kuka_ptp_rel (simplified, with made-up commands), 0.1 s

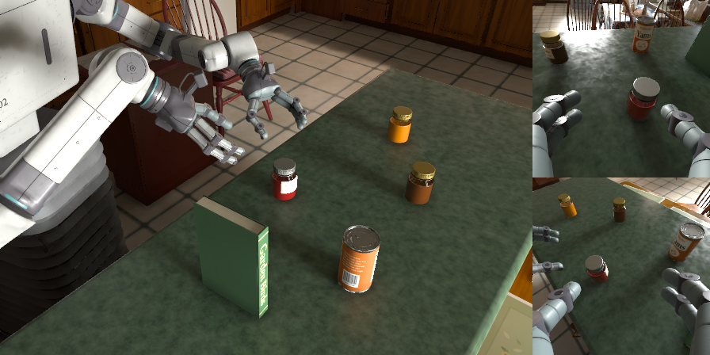R joints 67 31 -51 116 -137 77 -57, 574 17 218, 65 41 -64, 54 -84 1, 91, tips 0 -55 146, 12 53 147, -12 53 147. L joints 12 53 -15 129 50 -45 96, 605 235 126, 69 -53 -50, -59 -80 3, 89, tips 0 54 146, 12 -52 147, -12 -52 147. Torso joints 224. Camera 912 -660 709, -29 74 -61, 93 36 0

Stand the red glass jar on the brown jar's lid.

R: PTP_REL {A1 0.29, A2 0.33, A3 0.48, A4 0.03, A5 0.69, A6 0.24, A7 -0.34}
R: GRIP(91.6)
L: PTP_REL {A1 -1.04, A2 -2.37, A3 -1.73, A4 0.78, A5 -6.04, A6 -1.24, A7 2.78}
L: GRIP(90.9)
